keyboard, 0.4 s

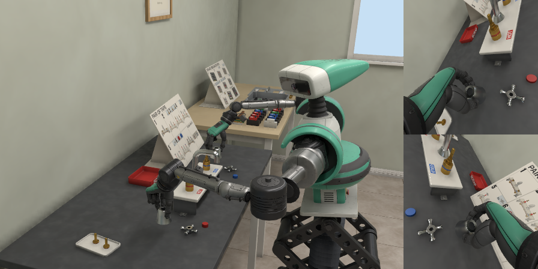R 84 729 1886, 0 100 0, -89 0 -45, 34, tips 15 21 124, 24 71 126, 6 70 125, -10 42 56, -22 42 51. L -112 727 1298, 1 100 0, 45 0 -89, 34, tips 15 -22 124, 24 -70 126, 6 -72 125, -11 -43 56, -22 -42 51. Base. Camera 812, 1 33 94, 100 -2 0

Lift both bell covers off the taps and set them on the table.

R> d1 f42 w7 x14 L> a2 f43 s6 x15
